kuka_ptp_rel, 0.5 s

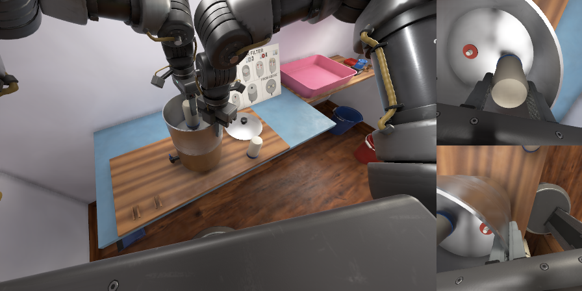R joints 122 10 -109 113 -66 24 63, 444 -70 241, 0 -1 -100, -76 -65 0, 3. L joints 125 -7 -126 78 -57 42 107, 560 8 263, 0 0 -100, 93 37 0, 51. Torso joints 721. Base. Camera 122 -14 607, 58 -11 -81, -19 -98 0

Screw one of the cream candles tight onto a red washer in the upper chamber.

R: PTP_REL {A1 0.07, A2 -0.04, A3 0.07, A4 0.01, A5 -0.02, A6 0.08, A7 0.06}
R: GRIP(0.0)
L: PTP_REL {A1 1.11, A2 -0.46, A3 -2.23, A4 0.74, A5 3.21, A6 1.26, A7 -57.90}
L: GRIP(45.7)
